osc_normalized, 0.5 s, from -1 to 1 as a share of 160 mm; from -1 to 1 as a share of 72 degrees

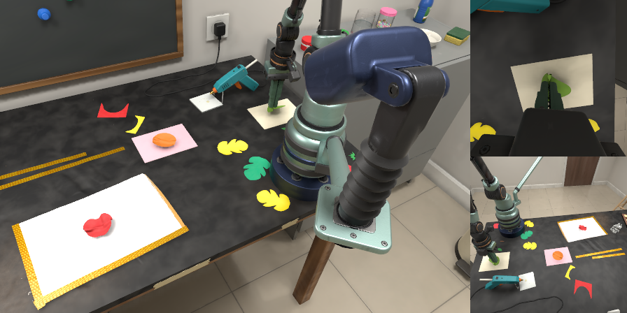R 129 -233 34, 3 -5 -100, -88 -48 0, 2. Camera 46 679 675, 14 -71 -69, -96 -26 7

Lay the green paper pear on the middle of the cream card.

[-0.028, -0.014, -0.130, 0.001, 0.006, -0.013, 0.26]
